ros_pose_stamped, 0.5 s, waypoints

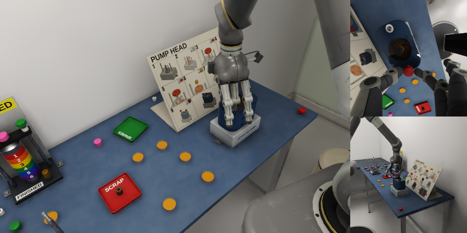R 526 -32 174, -3 0 -100, -99 16 3, 28, tips 0 -26 175, 30 96 176, 0 24 178, -30 95 176. Base. Camera -13 329 703, 70 -23 -68, -38 -92 -7
pose: {position: {x: 0.5263, y: -0.0325, z: 0.1742}, orientation: {x: 0.648, y: -0.762, z: -0.012, w: 0.012}}
gripper: {position: 0.0276}
thumb: {thumb_x: 0.0000, thumb_y: -0.0265, thumb_z: 0.1752}
index: {index_x: 0.0303, index_y: 0.0958, index_z: 0.1761}
middle: {middle_x: 0.0000, middle_y: 0.0244, middle_z: 0.1779}
ring: {ring_x: -0.0303, ring_y: 0.0949, ring_z: 0.1762}
base: {forward: 0.0000, left: 0.0000, turn_left: 0.000}

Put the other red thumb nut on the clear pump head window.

pose: {position: {x: 0.5193, y: -0.0569, z: 0.2427}, orientation: {x: 0.725, y: -0.688, z: -0.010, w: 0.013}}
gripper: {position: 0.0323}
thumb: {thumb_x: 0.0000, thumb_y: -0.0290, thumb_z: 0.1752}
index: {index_x: 0.0303, index_y: 0.1216, index_z: 0.1599}
middle: {middle_x: 0.0000, middle_y: 0.0264, middle_z: 0.1779}
ring: {ring_x: -0.0303, ring_y: 0.1196, ring_z: 0.1618}
base: {forward: -0.0002, left: 0.0000, turn_left: 0.000}
